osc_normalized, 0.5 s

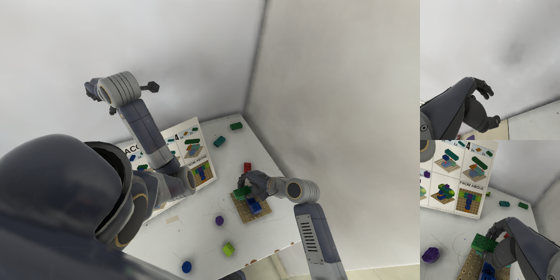R 402 81 71, -26 22 -94, 61 79 2, 26, tips 15 27 124, 23 68 125, 6 68 125, -10 43 56, -22 42 51. L 303 581 342, -13 46 -88, -39 -84 -38, 46, tips 15 -16 124, 24 -77 125, 7 -77 125, -10 -40 66, -21 -39 59. Base. Head 33 50. Camera 98 43 711, 54 35 -77, 54 -84 0

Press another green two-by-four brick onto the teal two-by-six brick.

[-0.004, 0.000, -0.034, 0.000, 0.000, 0.000, 0.76, 0.000, 0.000, 0.000, 0.000, 0.000, 0.000, 0.000, 0.000, 0.000, 0.000, 0.000, 0.000, 0.000, 0.000, 0.000, 0.000, 0.000, 0.000, 0.000, 0.000, 0.000, 0.05, 0.000, 0.000, 0.000, 0.000, 0.000, 0.000, 0.000, 0.000, 0.000, 0.000, 0.000, 0.000, 0.000, 0.000, 0.000, 0.000, 0.000, 0.000, 0.000, 0.000]
